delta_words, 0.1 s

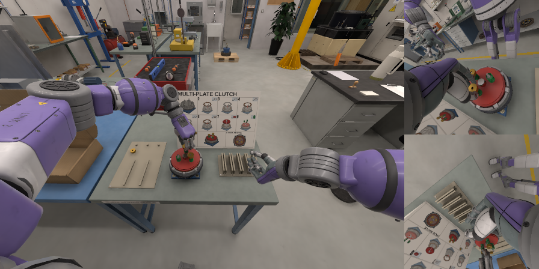R 185 417 292, -38 33 87, -3 93 -36, 14, tips 14 23 124, 24 50 125, 7 52 125, -10 43 56. L -75 453 390, 1 100 1, -68 0 74, 18, tips 16 -30 124, 24 -63 125, 6 -63 125, -10 -44 55. Base. Head 14 45. Camera 1437, 0 70 71, 100 0 0

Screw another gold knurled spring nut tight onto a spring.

R right 0 tipaway 0 open 1t500500500i500500501m500500500r500500500 L right 1 up 1 near 2 cw 29 tipleft 1 close 15t500481494i498509498m500509496r500500500 B500500500
